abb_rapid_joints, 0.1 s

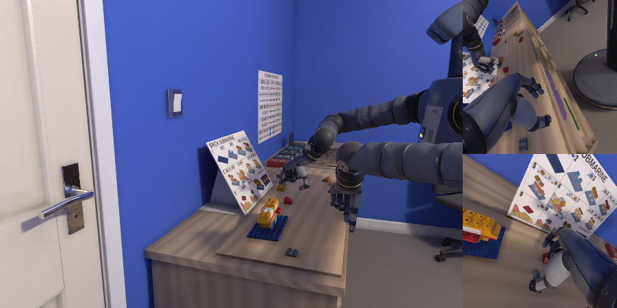R joints 75 28 -90 111 39 -99 106, 520 -91 96, 1 0 -100, 90 -43 1, 33, tips 15 14 110, 15 80 110, 7 44 74, -9 39 64, -21 39 58. L joints 59 74 -73 124 105 -59 -54, 360 210 101, 0 0 -100, 7 100 0, 46, tips 15 -16 124, 23 -77 126, 6 -77 125, -10 -41 66, -22 -39 59. Torso joints 667. Base. Camera 496 1068 440, 21 -96 -18, -98 -21 -1
T_ROB_R: MoveAbsJ [74.8,28.4,-90.5,110.6,39.0,-98.8,106.3], vmax, fine, tool0;
T_ROB_R: g_MoveTo 33.2;
T_ROB_R: Set_thumb [15.1,13.6,109.7];
T_ROB_R: Set_index [15.5,80.0,110.5];
T_ROB_R: Set_middle [6.6,43.6,74.1];
T_ROB_R: Set_ring [-9.3,39.2,64.4];
T_ROB_R: Set_little [-21.4,39.4,57.6];
T_ROB_L: MoveAbsJ [59.0,73.5,-73.3,123.8,105.0,-59.0,-54.1], vmax, fine, tool0;
T_ROB_L: g_MoveTo 45.9;
T_ROB_L: Set_thumb [15.2,-16.4,124.2];
T_ROB_L: Set_index [23.4,-77.5,125.5];
T_ROB_L: Set_middle [5.7,-77.1,125.1];
T_ROB_L: Set_ring [-9.6,-40.8,65.6];
T_ROB_L: Set_little [-21.7,-39.3,59.2];
Set_torso [666.9];
Set_base [0.0,0.0,0.0];

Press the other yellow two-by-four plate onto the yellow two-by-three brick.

T_ROB_R: MoveAbsJ [72.2,35.2,-90.0,117.0,39.4,-105.2,115.4], vmax, fine, tool0;
T_ROB_R: Set_thumb [15.3,12.9,110.1];
T_ROB_R: Set_index [15.5,80.2,110.5];
T_ROB_R: Set_middle [6.6,43.7,74.3];
T_ROB_R: Set_ring [-10.4,40.2,65.4];
T_ROB_R: Set_little [-21.4,39.4,59.2];
T_ROB_L: MoveAbsJ [59.0,73.5,-73.4,123.8,104.8,-59.0,-54.0], vmax, fine, tool0;
T_ROB_L: g_MoveTo 46.0;
T_ROB_L: Set_thumb [15.2,-16.5,124.2];
T_ROB_L: Set_index [24.3,-78.0,125.5];
T_ROB_L: Set_middle [5.8,-77.2,125.0];
T_ROB_L: Set_ring [-9.6,-40.8,65.7];
T_ROB_L: Set_little [-21.5,-39.3,59.3];
Set_base [0.2,0.0,0.0];
